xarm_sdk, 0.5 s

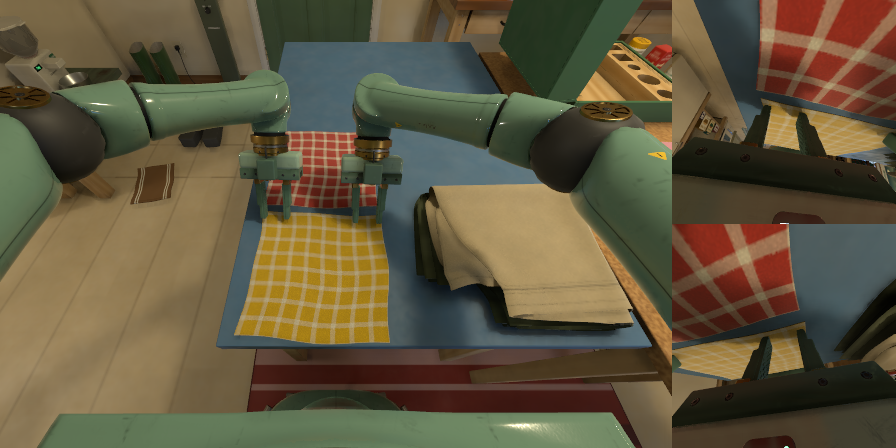R 494 -64 797, -56 2 -83, -4 -100 0, 36. L 505 124 797, -56 2 -83, -4 -100 0, 36. Base. Head 0 57. Camera 193 0 1236, 54 0 -84, 0 -100 0
right.set_servo_cartesian([494.0, -64.2, 797.0, -179.8, 34.2, -2.1])
right.set_gripper_position(279)
left.set_servo_cartesian([505.1, 123.9, 796.9, 180.0, 34.2, -2.5])
left.set_gripper_position(281)
base.move(0.0, 0.0, 0.0)
head.move(-0.1, 57.2)

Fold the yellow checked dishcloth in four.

right.set_servo_cartesian([494.2, -52.7, 794.8, -179.9, 34.2, -2.1])
right.set_gripper_position(233)
left.set_servo_cartesian([504.2, 113.0, 794.7, 180.5, 34.3, -2.2])
left.set_gripper_position(234)
